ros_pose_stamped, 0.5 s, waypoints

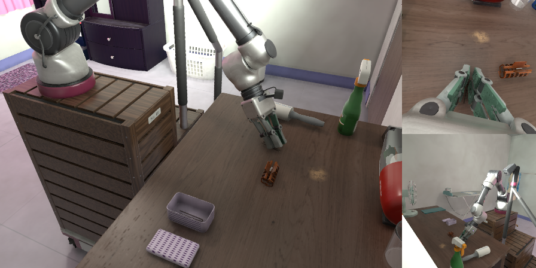R 176 614 31, 21 58 -79, 94 -34 0, 9. Camera 928 717 583, -74 -34 -59, -41 91 -1
pose: {position: {x: 0.1762, y: 0.6143, z: 0.0314}, orientation: {x: -0.775, y: -0.543, z: -0.265, w: 0.188}}
gripper: {position: 0.0093}

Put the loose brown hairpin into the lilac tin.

pose: {position: {x: 0.2291, y: 0.5944, z: 0.1114}, orientation: {x: -0.775, y: -0.544, z: -0.261, w: 0.188}}
gripper: {position: 0.0069}
